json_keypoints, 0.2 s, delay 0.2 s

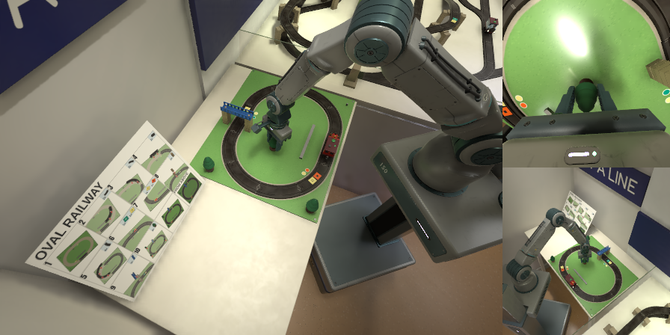R 429 -324 837, -1 0 -100, 35 -94 0, 40. Base. Camera 686 192 1617, -16 -48 -86, -96 28 2
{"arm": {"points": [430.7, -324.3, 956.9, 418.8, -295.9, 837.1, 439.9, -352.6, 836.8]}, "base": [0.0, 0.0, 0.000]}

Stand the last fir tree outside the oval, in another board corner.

{"arm": {"points": [355.0, -350.5, 992.5, 344.2, -324.9, 872.6, 363.2, -376.0, 872.4]}, "base": [-0.3, 0.0, 0.000]}
